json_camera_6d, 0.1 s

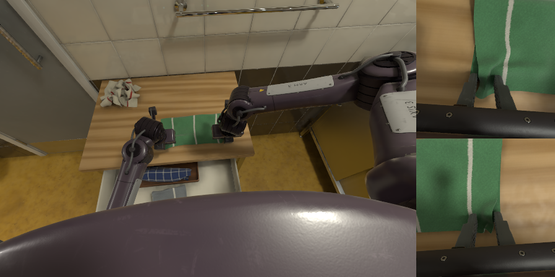R 65 -10 728, -5 19 98, 99 -10 7, 26. L -178 15 720, -1 20 98, 100 -9 3, 25. Base. Camera 784, 0 -47 -88
{"right": {"position": [0.065, -0.010, 0.728], "rotation": [-0.112, -0.977, 0.183, 0.992, -0.100, 0.075], "gripper": 0.026}, "left": {"position": [-0.178, 0.015, 0.720], "rotation": [-0.093, -0.976, 0.195, 0.996, -0.089, 0.032], "gripper": 0.025}, "base": [0.000, 0.000, 0.000]}

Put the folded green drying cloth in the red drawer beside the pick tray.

{"right": {"position": [0.069, -0.014, 0.722], "rotation": [-0.112, -0.977, 0.182, 0.992, -0.100, 0.075], "gripper": 0.044}, "left": {"position": [-0.180, 0.010, 0.710], "rotation": [-0.094, -0.976, 0.195, 0.995, -0.089, 0.033], "gripper": 0.044}, "base": [0.000, 0.000, 0.000]}
